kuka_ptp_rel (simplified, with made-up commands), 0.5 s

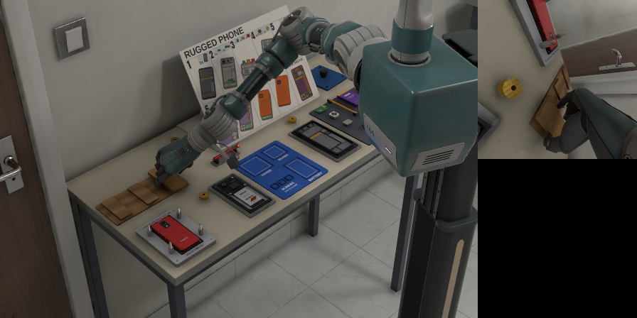R joints -14 74 -22 104 5 -32 30, 450 -455 22, 22 -52 -82, 92 40 -1, 41, tips 15 8 124, 15 85 125, 6 44 75, -10 40 66, -22 39 59. Torso joints 760. Base. Camera 743 1048 1205, -25 -76 -60, -94 33 -2

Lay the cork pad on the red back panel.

PTP_REL {A1 -0.44, A2 0.28, A3 0.28, A4 0.32, A5 -0.15, A6 -0.09, A7 0.38}
GRIP(32.1)
SET_thumb({thumb_x 0.1, thumb_y 2.2, thumb_z 0.0})
SET_index({index_x 0.0, index_y -4.7, index_z 0.0})
